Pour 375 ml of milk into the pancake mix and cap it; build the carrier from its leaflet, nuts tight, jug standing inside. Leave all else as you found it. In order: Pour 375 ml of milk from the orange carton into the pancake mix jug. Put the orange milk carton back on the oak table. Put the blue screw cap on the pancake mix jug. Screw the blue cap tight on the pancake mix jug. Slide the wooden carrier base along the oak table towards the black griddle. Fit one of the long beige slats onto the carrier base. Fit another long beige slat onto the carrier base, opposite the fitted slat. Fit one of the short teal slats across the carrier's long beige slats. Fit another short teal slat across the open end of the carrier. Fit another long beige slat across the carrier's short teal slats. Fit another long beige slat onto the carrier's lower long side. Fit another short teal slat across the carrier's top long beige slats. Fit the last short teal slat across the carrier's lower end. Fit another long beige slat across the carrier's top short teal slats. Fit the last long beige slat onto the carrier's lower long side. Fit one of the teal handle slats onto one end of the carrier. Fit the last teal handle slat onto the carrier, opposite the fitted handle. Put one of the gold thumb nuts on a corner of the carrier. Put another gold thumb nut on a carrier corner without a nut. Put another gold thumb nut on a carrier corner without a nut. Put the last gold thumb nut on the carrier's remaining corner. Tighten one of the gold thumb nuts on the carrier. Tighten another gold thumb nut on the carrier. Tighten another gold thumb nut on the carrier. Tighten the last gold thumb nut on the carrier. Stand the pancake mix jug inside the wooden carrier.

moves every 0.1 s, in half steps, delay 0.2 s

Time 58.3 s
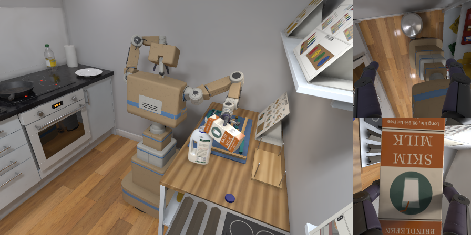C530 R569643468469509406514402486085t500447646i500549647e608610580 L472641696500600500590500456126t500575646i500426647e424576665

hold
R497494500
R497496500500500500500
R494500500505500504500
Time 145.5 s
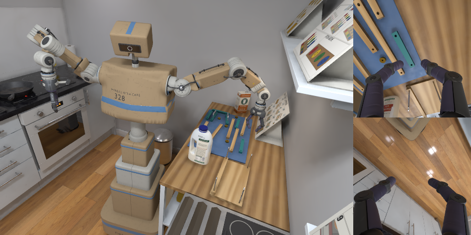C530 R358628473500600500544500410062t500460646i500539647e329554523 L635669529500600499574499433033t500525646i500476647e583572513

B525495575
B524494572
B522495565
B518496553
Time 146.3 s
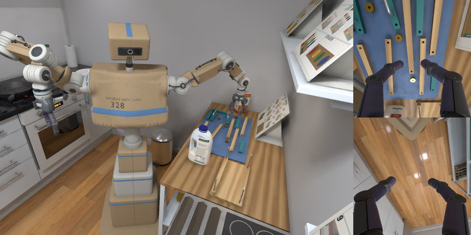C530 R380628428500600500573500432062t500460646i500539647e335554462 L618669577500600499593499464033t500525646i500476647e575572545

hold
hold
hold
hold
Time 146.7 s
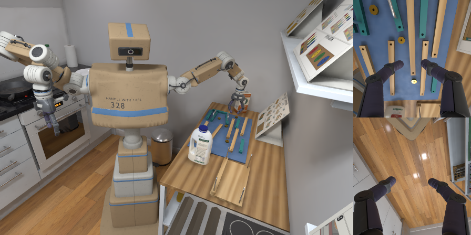C530 R380628427500600499574500433062t500460646i500539647e336554459 L618670578500600499594499465033t500525646i500476647e574572547

hold
hold
R497504503e496516489 L499502502
R497516500e492540478 L497516500e497516503
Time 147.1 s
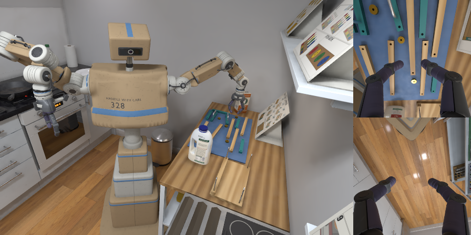C530 R380628427500600500574500432062t500460646i500539647e336554459 L618669578500600499594499465033t500525646i500476647e574572547

R497534500e494554479 L497532500e495530506
R497548500e498552490 L497544500e496542507
R497554503e500550494 L497550503e498548506
R497546503e500546497 L497544503e497544503
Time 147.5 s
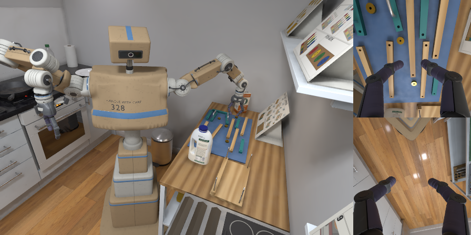C530 R380633427500600500574500432062t500460646i500539647e335561456 L618675578500600499593499464033t500525646i500476647e574575547

R499542502e500544497 L497542503e497542503
R497540500e500542500 L497540500e497542503
R496530502e502536504 L497530500e494536500
R497514503e503524505 Le494522500
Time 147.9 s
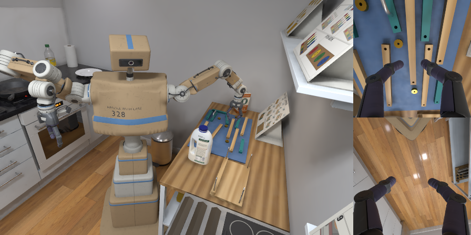C530 R380644427500600499574500432062t500460646i500539647e334571455 L618685578500600499594499465033t500525646i500476647e573585548

hold
hold
hold
L499500502
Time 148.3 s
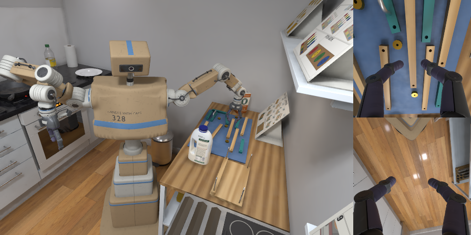C530 R380647427500600499574500432062t500460646i500539647e335576456 L618688578500600499593499465033t500525646i500476647e572590548

L499502502
L499526502
L497556503503500500500
L497570503
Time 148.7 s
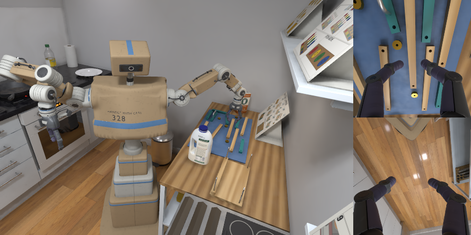C530 R380647427500600499574500432062t500460646i500539647e335576456 L618689578500600499594499465033t500525646i500476647e572590549

L499562502
L499546502
L499528502
L499512502
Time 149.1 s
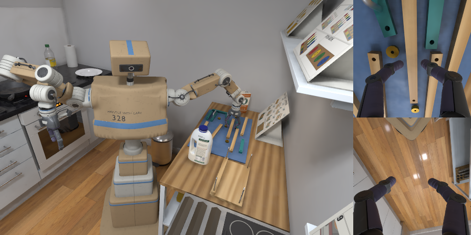C530 R380647427500600500574500432062t500460646i500539647e335576456 L618702578500600500593500464033t500525646i500476647e575598550

hold
hold
hold
hold
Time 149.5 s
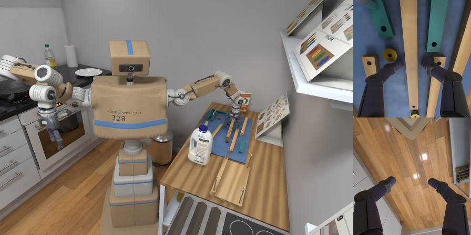C530 R380647427500600499574500432062t500460646i500539647e335576456 L618705578500600500593500464033t500525646i500476647e576601550

hold
L496498502
Lt500500499
hold
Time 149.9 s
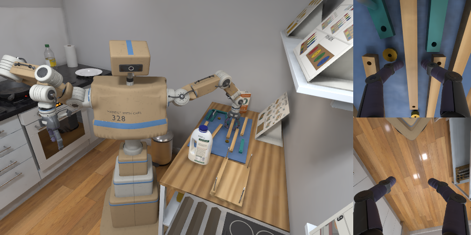C530 R380647427500600500574500432062t500460646i500539647e335576456 L618705578500600500593500464033t500525646i500476647e576601550

Li500499500
Lt500496500i500504500
Li500504500
Li500504500
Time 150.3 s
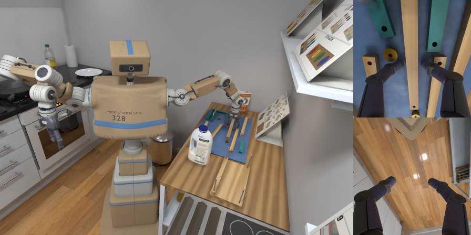C530 R380647427500600499574500432062t500460646i500539647e335576456 L618705578500600500593500464032t500525645i500477646e576601550

Lt500496500i500505500
Lt500496500i500505500
hold
Lt500496500i500505500
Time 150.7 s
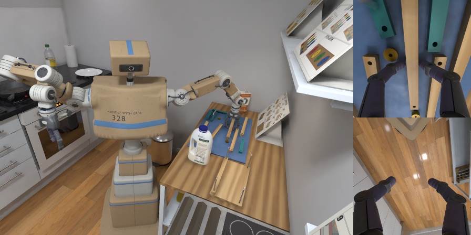C530 R380647427500600499574500432062t500460646i500539647e335576456 L618705578500600500594500465023t500520646i500480647e576601550

Lt500495498i500509497
Lt500483492i500527487
Lt500472484i500542473
L499492502t500469482i500545469
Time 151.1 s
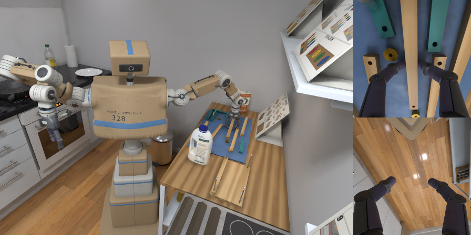C530 R380647427500600499574500432062t500460646i500539647e335576456 L618705578500600500593500465018t500517646i500483647e576601550

L499470502
L497444495
L493422471
L489416439500502500500
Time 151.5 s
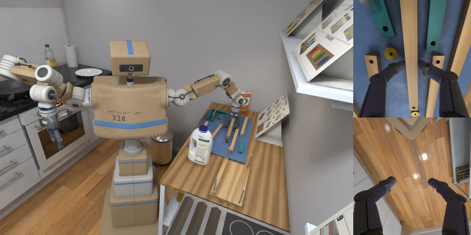C530 R380647427500600499574500432062t500460646i500539647e335576456 L618702578500600500593500465015t500515644i500484646e576599550

L485428409
L483444392
L483452384
L481458385497502500500
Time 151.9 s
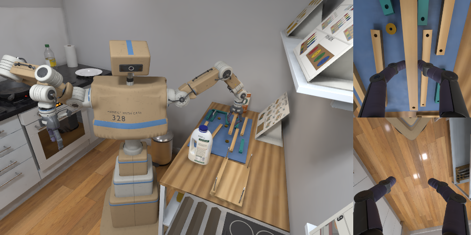C530 R380647427500600499574500432062t500460646i500539647e335576456 L616687564501600501593500464015t500515644i500484646e572585541

L480462384
L480464384499502502500
L481462382499502502500
L481464382
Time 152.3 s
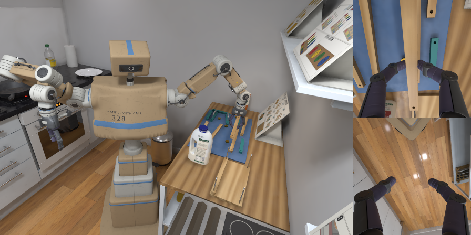C530 R380647427500600499574500432062t500460646i500539647e335576456 L613679540501600501593499463015t500515644i500484646e567573528

L481468382e474476478
L480470381499502502500e482484506
L480470381e492492509
L481470382e501500496
